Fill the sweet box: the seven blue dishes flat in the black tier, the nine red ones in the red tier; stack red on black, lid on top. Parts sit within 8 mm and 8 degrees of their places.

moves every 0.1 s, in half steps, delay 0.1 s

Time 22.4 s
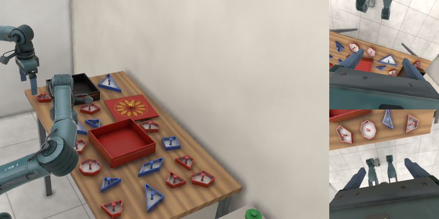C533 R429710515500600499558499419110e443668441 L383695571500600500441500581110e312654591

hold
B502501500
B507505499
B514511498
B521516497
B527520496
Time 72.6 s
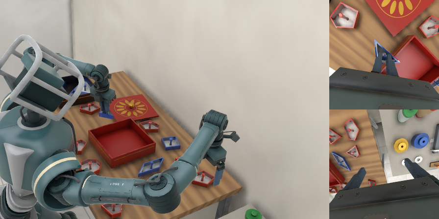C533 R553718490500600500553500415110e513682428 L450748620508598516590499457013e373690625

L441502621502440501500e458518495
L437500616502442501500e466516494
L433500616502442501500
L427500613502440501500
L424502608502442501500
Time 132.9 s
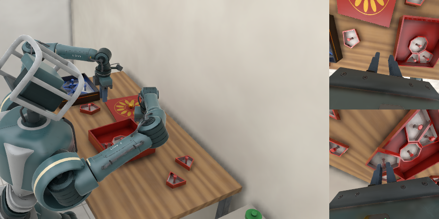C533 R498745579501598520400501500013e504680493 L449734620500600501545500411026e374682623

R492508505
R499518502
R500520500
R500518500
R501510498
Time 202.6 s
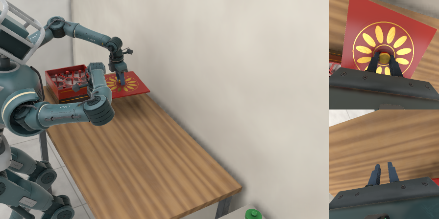C533 R445735589500600500449500586021e459678514 L462738670517598510553500415029e382676688

L391500538499496502500
L392500536499496502500
L391500538
L389500537502496501500e394504537
L392500536e394510530
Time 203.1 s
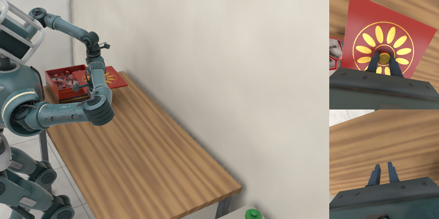C533 R445735589500600500449500586021e459678514 L433738679517598510556499417029e355674703

L392500536499496502500e391522526
L398500535499496502500e393530520
L406500533500496500500e400536512
L427500525
L448500519
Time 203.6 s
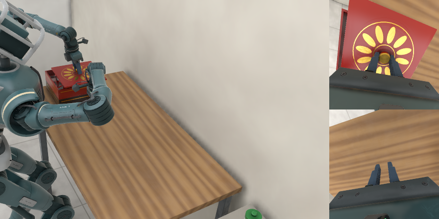C533 R445735589500600500449500586021e459678514 L405738689516598511559499419029e326680710

L469500511
L487500506
L496504502
L500508500
L500508500500498500500
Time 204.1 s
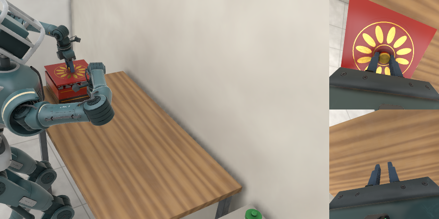C533 R445735589500600500449500586021e459678514 L397738692516598511559499419029e317685710

L500506500
hold
hold
hold
L500500500
L502500501
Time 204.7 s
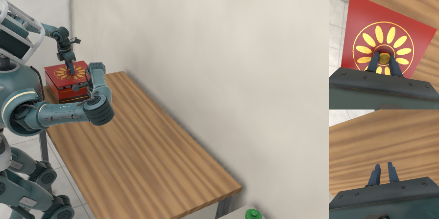C533 R445735589500600500449500586021e459678514 L397740692516598511560499420029e317686710

L502504501500502500500
L503506502
L502508501
L500508500
L500508500
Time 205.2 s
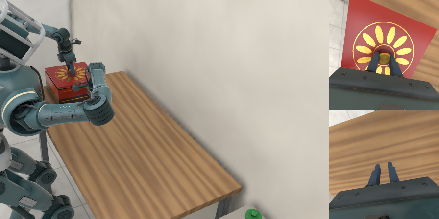C533 R445735589500600500449500586021e459678514 L398742692516598511559499419029e318686711

L500508500
L500508500
L500506500
L500504500
L500506500
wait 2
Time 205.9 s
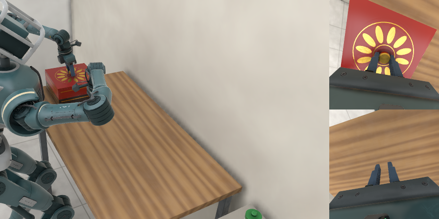C533 R445735589500600500449500586021e459678514 L398744692516598511559499420029e318687711

L500508500500500500517
hold
R500500500 L500504500
hold
hold
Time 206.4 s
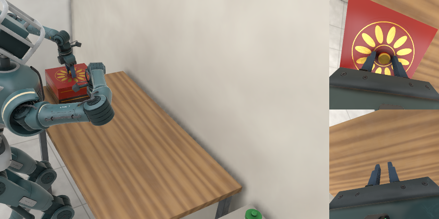C533 R445735589500600500449500586021e459678514 L398745692516598511559499419046e318687711

hold
L500488500
L499472502
L495442508
L487416520e480482490
L469414549
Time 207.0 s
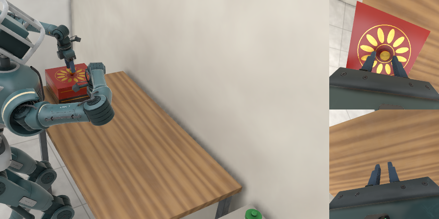C533 R445735589500600500449500586021e459678514 L397736693516598511559499420046e317686710

L453426574
L447456587
L450482582
L465496559
L482500532
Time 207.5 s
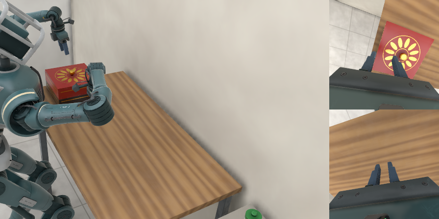C533 R445735589500600500449500586021e459678514 L385722713516598511559499420046e305692708

L494502513
hold
L500500500
hold
hold
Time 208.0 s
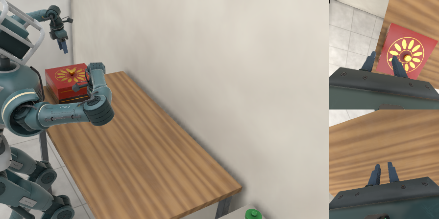C533 R445735589500600500449500586021e459678514 L383722716516598511559500420046e304694708

hold
hold
hold
hold
hold
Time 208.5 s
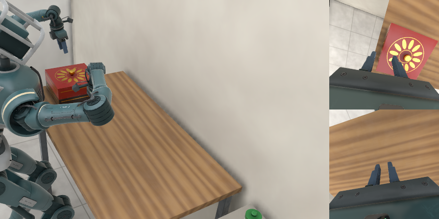C533 R445735589500600500449500586021e459678514 L383722715516598511559500420046e304694708

done
